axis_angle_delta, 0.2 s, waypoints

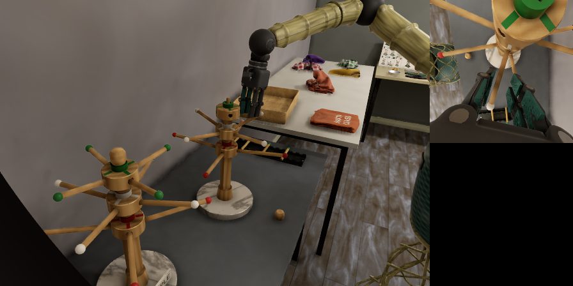R 733 -31 350, 5 15 -99, 95 -32 0, 33. Camera 330 903 756, 44 -76 -47, -86 -51 2

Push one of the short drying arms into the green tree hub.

position: 1.2 -2.7 1.3; rotation: 0.13 -0.01 0.99 4.0; gripper: 2.0
